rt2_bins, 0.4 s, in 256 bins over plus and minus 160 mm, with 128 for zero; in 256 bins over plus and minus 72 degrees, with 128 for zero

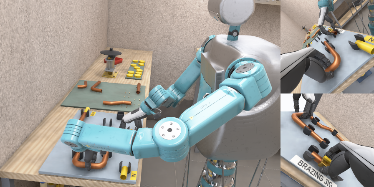R 412 4 32, 0 3 -100, 100 -7 0, 21, tips 15 26 125, 24 62 126, 7 63 125. L 542 214 32, -1 -5 -100, 5 100 -5, 16, tips 15 -31 124, 23 -63 125, 6 -62 125. Base. Camera 388 1003 634, 0 -93 -37, -100 -3 8

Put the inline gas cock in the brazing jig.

0 128 127 127 128 128 128 183 126 111 132 129 138 131 129 137 131 128 126 127 128 127 128 198 127 142 132 129 119 130 128 120 131 128 128 128
